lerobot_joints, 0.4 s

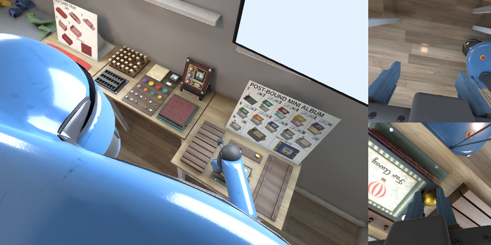R joints -39 -1 92 0 -91 168, 352 4 78, 0 0 -100, -77 63 0, 23. L joints 70 27 76 0 -103 -70, 258 698 200, 0 0 -100, 0 -100 0, 94. Torso joints 831. Base. Camera 85 34 938, 40 25 -88, 54 -84 0
{"right_j1.pos": -38.9, "right_j2.pos": -1.0, "right_j3.pos": 92.2, "right_j4.pos": 0.0, "right_j5.pos": -91.2, "right_j6.pos": 168.2, "right_grip.pos": 25, "left_j1.pos": 69.8, "left_j2.pos": 26.8, "left_j3.pos": 76.3, "left_j4.pos": 0.0, "left_j5.pos": -103.1, "left_j6.pos": -69.8, "left_grip.pos": 100, "t1.pos": 830.8, "forward.pos": 0.0, "left.pos": 0.0, "turn_left.pos": 0.0}

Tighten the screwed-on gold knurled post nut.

{"right_j1.pos": -38.8, "right_j2.pos": -1.0, "right_j3.pos": 92.3, "right_j4.pos": 0.2, "right_j5.pos": -91.2, "right_j6.pos": 168.0, "right_grip.pos": 41, "left_j1.pos": 69.7, "left_j2.pos": 26.7, "left_j3.pos": 76.4, "left_j4.pos": 0.0, "left_j5.pos": -103.1, "left_j6.pos": -69.7, "left_grip.pos": 100, "t1.pos": 830.9, "forward.pos": 0.1, "left.pos": 0.0, "turn_left.pos": 0.0}
